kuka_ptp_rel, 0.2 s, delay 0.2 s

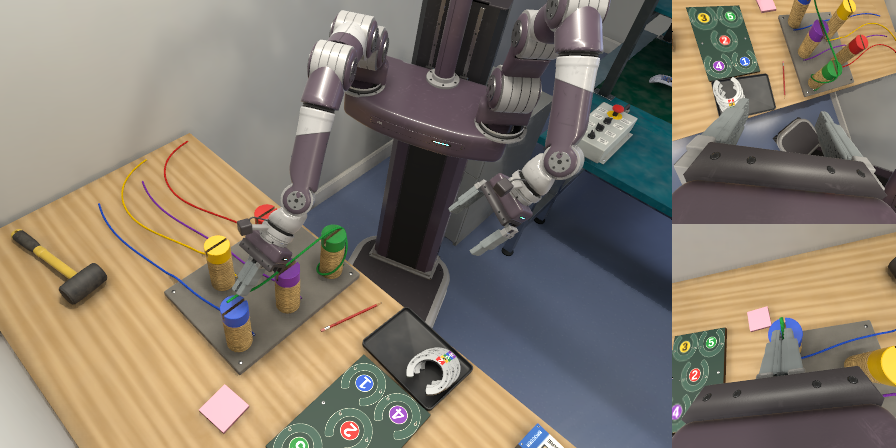R joints -8 54 18 69 81 -19 119, 699 -175 1011, 68 -24 -69, -33 -94 -1, 4. L joints 24 12 19 113 57 46 67, 438 208 1138, 33 -52 -79, -73 -67 14, 94. Torso joints 817. Base. Camera 1209 225 1941, -62 -24 -75, -42 91 5

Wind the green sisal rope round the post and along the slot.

R: PTP_REL {A1 0.24, A2 0.82, A3 -0.64, A4 -0.73, A5 0.43, A6 0.07, A7 -0.70}
R: GRIP(0.0)
